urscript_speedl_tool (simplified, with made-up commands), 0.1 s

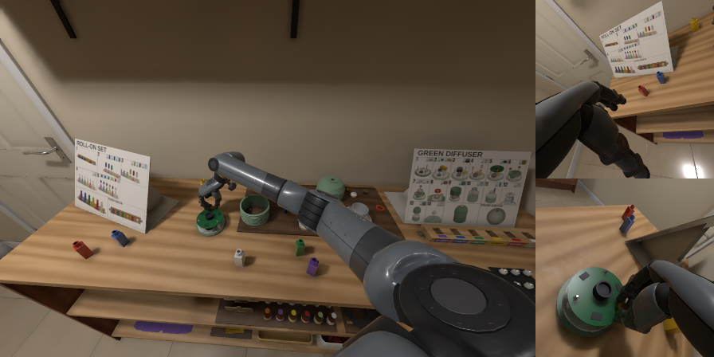R -225 550 516, 1 100 -1, -99 1 -13, 9, tips 16 34 124, 25 61 125, 6 59 125, -13 40 60. L -548 319 72, -1 100 -1, 43 -1 -90, 96, tips 17 13 122, 29 -106 123, 6 -107 125, -18 -107 121. Base. Head -25 38. Camera 611, 0 62 79, 100 0 0

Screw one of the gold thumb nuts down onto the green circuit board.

right: speedl(in_tool([0.006, 0.006, 0.000, 0.00, 0.01, 1.79]), a=5)
right: rq_move(255)
right: set_thumb([-0.002, 0.012, -0.001])
right: set_index([0.000, 0.000, 0.000])
right: set_middle([0.000, 0.000, 0.000])
right: set_ring([0.000, 0.000, 0.000])
left: speedl(in_tool([0.000, 0.000, 0.000, 0.00, 0.00, 0.00]), a=5)
left: rq_move(0)
left: set_thumb([0.000, 0.000, 0.000])
left: set_index([0.000, 0.000, 0.000])
left: set_middle([0.000, 0.000, 0.000])
left: set_ring([0.000, 0.000, 0.000])
set_base([0.000, 0.000, 0.00])
set_head([0.00, 0.00])
